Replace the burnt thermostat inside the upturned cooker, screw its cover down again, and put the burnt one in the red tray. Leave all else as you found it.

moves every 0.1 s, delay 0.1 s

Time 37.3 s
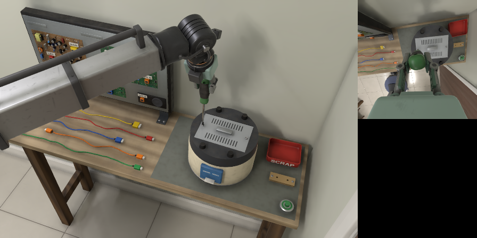C547 R518669437512594533594500466032e490618408

R501502501500424500500
R501502501500424500500
R501502501500423500500
R501503501500423501500
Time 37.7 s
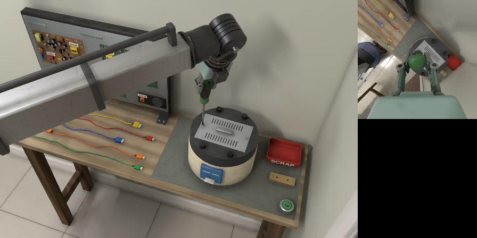C547 R519669438483594530587500549032e506617410

R501503502500424501500
R502502501500431501500
R501502501500453501500
hold
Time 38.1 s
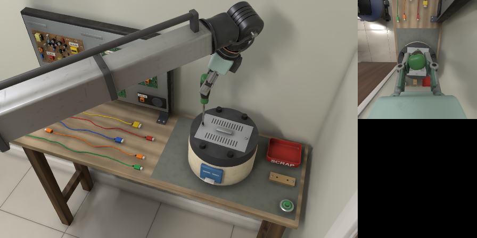C547 R519669438467594507520500598032e516617423

hold
R500502500500497500500
hold
hold
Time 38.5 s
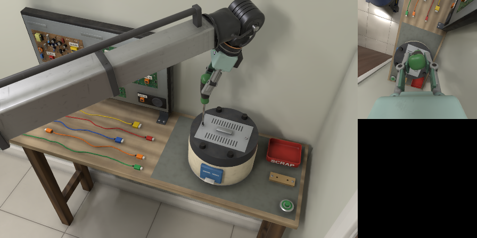C547 R520669438465594500499500600032e517617426

R500498500500504500500
R500494500500513500500
R499493499500532500500
R498493499500552500500
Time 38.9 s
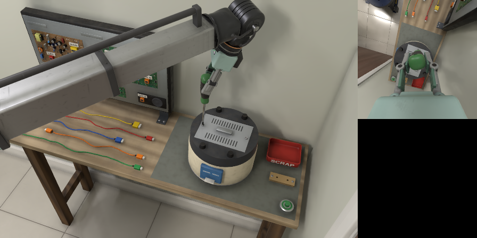C547 R520668438465594501504500600032e517617426

R497497498500566500500
R498499499500572500500
R498500499500573500500
R499500500500574500500
